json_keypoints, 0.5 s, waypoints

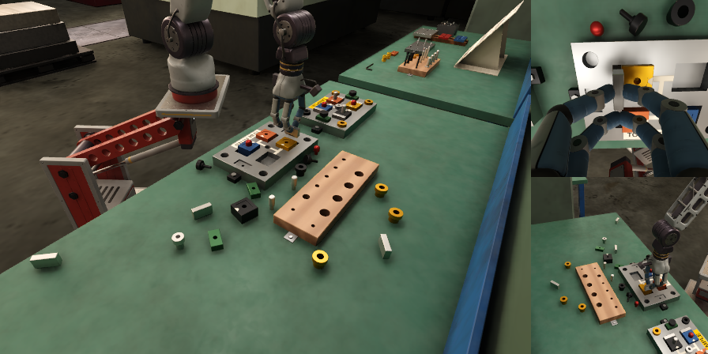R 601 -274 79, -1 0 -100, -59 -81 1, 5, tips 19 -11 145, 18 10 145, -18 4 145, -18 -4 145. Base. Camera 553 -1070 503, -1 79 -61, 100 3 2
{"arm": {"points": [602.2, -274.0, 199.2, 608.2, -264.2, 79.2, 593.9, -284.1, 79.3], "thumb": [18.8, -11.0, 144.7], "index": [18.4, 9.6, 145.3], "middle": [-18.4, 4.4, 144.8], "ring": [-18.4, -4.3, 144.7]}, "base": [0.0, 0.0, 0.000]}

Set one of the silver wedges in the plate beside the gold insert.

{"arm": {"points": [603.6, -272.5, 197.9, 608.8, -264.1, 77.9, 597.1, -280.3, 77.9], "thumb": [17.9, 24.7, 120.0], "index": [18.4, -39.4, 101.6], "middle": [-18.4, -42.1, 99.9], "ring": [-18.4, 41.7, 100.8]}, "base": [0.1, 0.1, 0.000]}
